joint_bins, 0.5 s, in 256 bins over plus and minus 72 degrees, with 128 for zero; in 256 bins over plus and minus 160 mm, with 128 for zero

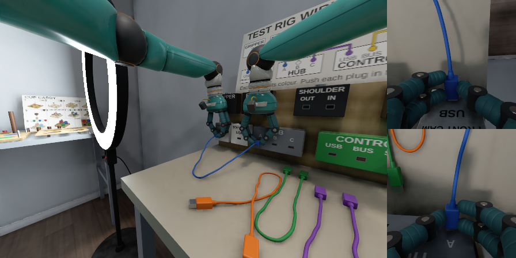R joints 123 27 -90 56 97 -81 -21, 631 4 71, 12 -5 -99, 26 97 -2, 10, tips 0 -13 144, 12 15 145, -12 13 146. L joints 115 41 -82 46 102 -82 -89, 686 143 72, 5 -11 -99, 49 87 -7, 10, tips 0 14 145, 12 -14 146, -12 -12 146. Torso joints 389. Base. Head 23 9. Camera 180 37 172, 91 39 -16, 39 -92 0

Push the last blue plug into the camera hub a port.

127 125 129 118 128 127 121 0 128 131 126 128 126 127 128 126 127 129 119 129 110 128 126 119 0 128 125 126 128 130 126 128 131 126 128 128 128 128 128 128
